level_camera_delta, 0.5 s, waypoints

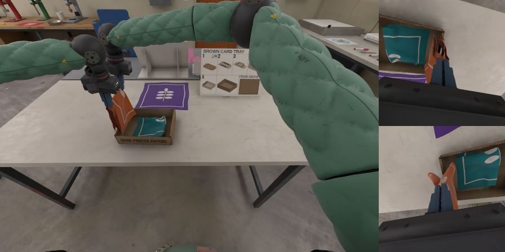R -323 366 621, -13 99 -5, 99 13 -3, 2. L -327 364 484, -14 99 6, -99 -14 3, 2. Base. Head 0 45. Camera 588, 0 71 70, 100 -1 0

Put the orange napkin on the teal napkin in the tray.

R537565499501500521499 L537565498501500521499 E500499
